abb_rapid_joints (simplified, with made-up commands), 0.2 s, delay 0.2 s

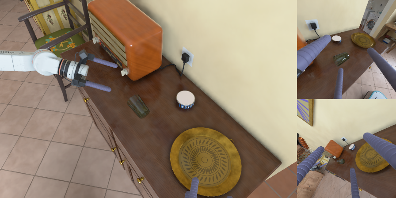R joints 68 84 101 124 113 -5 -28, 645 -234 247, 79 61 -7, 61 -79 0, 116. L joints 121 85 52 118 119 18 -19, 647 277 217, 70 -62 -35, -51 -78 36, 109. Torso joints 786. Camera 464 -254 846, 33 48 -81, 81 -58 -2
T_ROB_R: MoveAbsJ [68.2,84.4,100.6,124.1,112.7,-5.2,-27.6], v10, fine, tool0;
T_ROB_R: g_MoveTo 116.0;
T_ROB_L: MoveAbsJ [120.6,85.0,52.1,118.1,118.8,17.7,-18.7], v10, fine, tool0;
T_ROB_L: g_MoveTo 109.0;
Set_torso [785.8];

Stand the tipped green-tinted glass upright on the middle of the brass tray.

T_ROB_R: MoveAbsJ [67.6,84.4,101.0,124.1,111.5,-5.4,-26.6], v20, fine, tool0;
T_ROB_L: MoveAbsJ [112.4,74.7,58.7,106.5,132.1,32.8,-25.7], v300, fine, tool0;
T_ROB_L: g_MoveTo 106.0;
Set_torso [787.3];
